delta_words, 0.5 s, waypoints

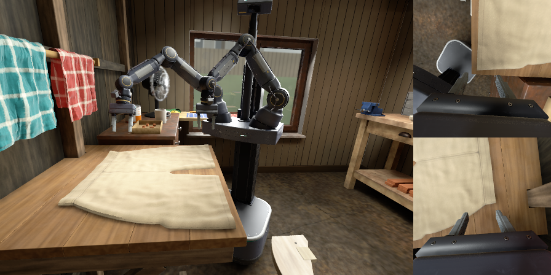R -394 239 892, 2 94 -35, -100 0 -6, 63. L 5 238 1003, -1 100 -1, -100 -1 -7, 64. Base. Camera 1156, 1 28 96, 100 -4 0

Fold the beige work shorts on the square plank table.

R right 1 near 1 L right 1 near 1 tipaway 0 B507476507
